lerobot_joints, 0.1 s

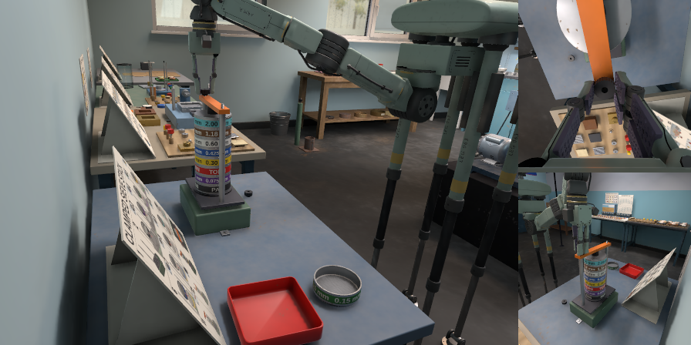R joints -5 114 88 35 77 110 -113, 857 -158 369, 0 0 -100, 99 -16 0, 26. Torso joints 618. Base. Camera 1114 875 525, -36 -86 -37, -93 37 5
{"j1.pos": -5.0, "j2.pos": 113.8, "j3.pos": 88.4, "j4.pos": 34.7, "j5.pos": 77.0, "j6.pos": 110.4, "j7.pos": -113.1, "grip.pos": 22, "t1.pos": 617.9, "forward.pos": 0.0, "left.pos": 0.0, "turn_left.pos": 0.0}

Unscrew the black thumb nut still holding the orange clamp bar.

{"j1.pos": -5.2, "j2.pos": 114.1, "j3.pos": 89.5, "j4.pos": 34.9, "j5.pos": 75.8, "j6.pos": 109.8, "j7.pos": -142.0, "grip.pos": 19, "t1.pos": 617.8, "forward.pos": -0.1, "left.pos": 0.0, "turn_left.pos": 0.0}
